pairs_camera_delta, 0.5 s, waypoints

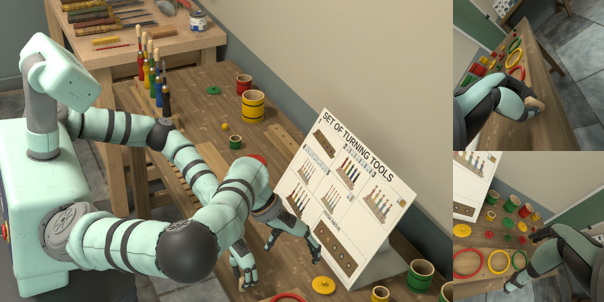R 133 208 1225, 0 81 58, 96 16 -22, 81, tips 13 -10 103, 18 89 104, 3 90 105. L 40 322 1469, 0 82 58, -68 -43 60, 10, tips 13 -28 104, 20 -52 105, 5 -50 105. Base. Camera 1146, 0 -81 -58

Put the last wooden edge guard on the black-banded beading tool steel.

R: position x=+0 y=+0 z=+0 rotation rx=-0.1 ry=+0.0 rz=+0.0 thumb thumb_x=+0 thumb_y=+0 thumb_z=+0 | L: position x=-39 y=-145 z=+42 rotation rx=-0.1 ry=-9.9 rz=-7.2 grip=-10 thumb thumb_x=+1 thumb_y=-10 thumb_z=-3 index index_x=-1 index_y=+7 index_z=-2 middle middle_x=+0 middle_y=+4 middle_z=-2 | base forward=+0 left=+0 turn_left=+0.0
